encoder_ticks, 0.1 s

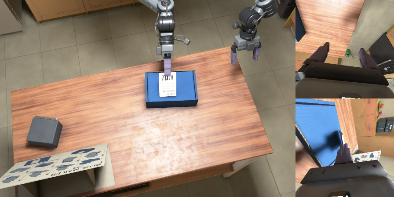R joints -6 1 -50 98 54 -34 84, 453 -19 169, 82 -1 -58, 58 -1 82, 0. L joints -13 35 -1 115 -55 -62 84, 407 332 161, 42 7 -91, -17 99 0, 93. Torso joints 785. Base. Camera 1067 -110 1343, -39 0 -92, 5 100 -2
1979,2063,1476,3159,2665,1663,3009,0,1902,2442,2035,3358,1419,1339,3004,93,785,0,0,2048

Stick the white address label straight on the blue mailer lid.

1970,2065,1476,3129,2649,1694,3038,0,1902,2442,2035,3358,1419,1339,3004,93,785,0,0,2048
